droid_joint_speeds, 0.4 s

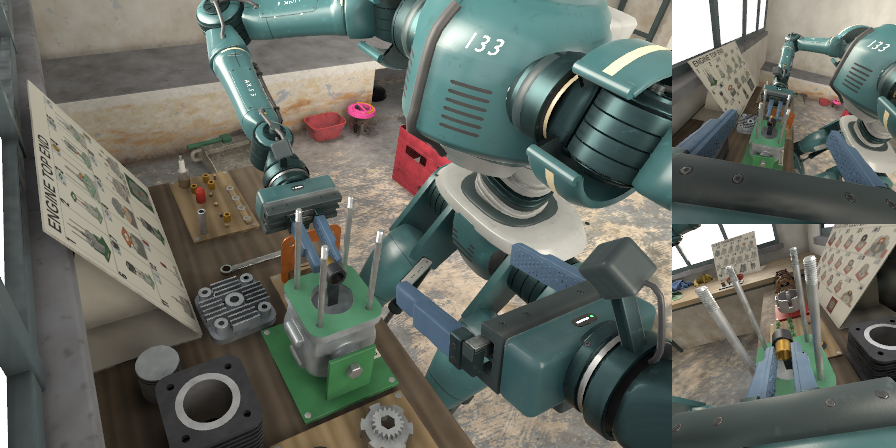R joints 78 38 -109 122 -26 0 -87, 325 77 902, 1 96 -29, 100 -2 -1, 18. L joints 105 101 -101 111 -17 82 -82, 311 304 1073, 0 -96 -26, -100 0 0, 110. Torso joints 339. Base. Camera 563 511 1366, -39 -67 -63, -89 45 6

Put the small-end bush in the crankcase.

[0.10, 0.02, -0.08, 0.02, 0.01, 0.02, 0.02, 0.90, 0.00, 0.00, 0.00, 0.01, 0.00, 0.00, 0.00, 0.00, 0.000, 0.000, 0.000, 0.000]
